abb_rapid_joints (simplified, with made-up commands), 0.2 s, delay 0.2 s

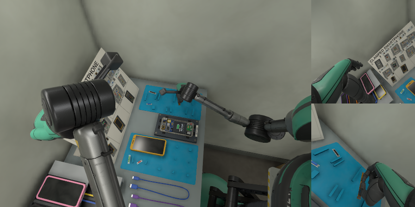R joints 11 16 2 108 -19 -101 63, 448 -388 888, 0 0 -100, 31 -95 0, 0, tips 18 38 106, 20 52 108, 7 44 65, -9 40 58, -21 41 53. L joints 90 9 -46 70 39 -103 39, 603 40 1253, 0 0 -100, -100 0 0, 96, tips 15 12 123, 21 -106 124, 4 -106 125, -13 -107 122, -28 -104 102. Torso joints 323. Base. Camera 377 127 1617, 20 -51 -84, -94 -35 -1
T_ROB_R: MoveAbsJ [10.5,15.8,2.1,107.5,-19.4,-101.1,63.5], v10, fine, tool0;
T_ROB_R: g_MoveTo 0.0;
T_ROB_R: Set_thumb [17.7,38.5,105.9];
T_ROB_R: Set_index [19.5,52.2,108.1];
T_ROB_R: Set_middle [6.5,43.7,65.2];
T_ROB_R: Set_ring [-9.4,39.9,57.9];
T_ROB_R: Set_little [-21.3,40.5,52.8];
T_ROB_L: MoveAbsJ [89.9,8.7,-45.6,70.0,39.2,-102.9,38.9], v10, fine, tool0;
T_ROB_L: g_MoveTo 96.0;
T_ROB_L: Set_thumb [15.1,12.0,123.1];
T_ROB_L: Set_index [21.1,-105.7,124.2];
T_ROB_L: Set_middle [4.0,-106.2,125.3];
T_ROB_L: Set_ring [-12.5,-106.9,121.5];
T_ROB_L: Set_little [-28.1,-104.4,102.2];
Set_torso [322.6];
Set_base [0.0,0.0,0.0];

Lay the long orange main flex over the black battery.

T_ROB_R: MoveAbsJ [0.6,20.6,0.6,119.5,-7.5,-92.1,49.1], v300, fine, tool0;
T_ROB_R: Set_thumb [18.8,45.2,102.5];
T_ROB_R: Set_index [20.5,45.8,104.2];
T_ROB_R: Set_middle [6.6,44.7,62.7];
T_ROB_R: Set_ring [-10.2,41.7,56.6];
T_ROB_R: Set_little [-21.5,42.0,50.9];
T_ROB_L: MoveAbsJ [89.9,8.7,-45.6,70.0,39.2,-102.8,38.9], v10, fine, tool0;
Set_base [0.0,0.1,0.0];
